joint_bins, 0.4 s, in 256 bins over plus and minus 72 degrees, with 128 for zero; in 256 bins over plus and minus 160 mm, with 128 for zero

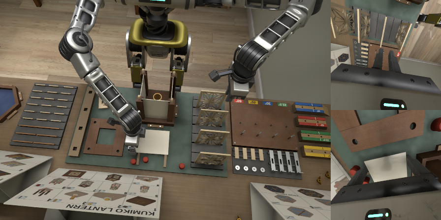R joints 91 4 -128 61 -68 59 140, 521 -46 850, 0 0 -100, -100 0 0, 103. L joints 129 59 -124 108 -71 85 -48, 412 286 1082, 0 0 -100, -100 1 0, 16. Torso joints 456. Base. Camera 822 78 1746, -45 -1 -89, -8 100 3

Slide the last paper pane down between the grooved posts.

133 130 129 132 129 130 129 213 130 117 141 127 137 130 118 55 128 128 128 128
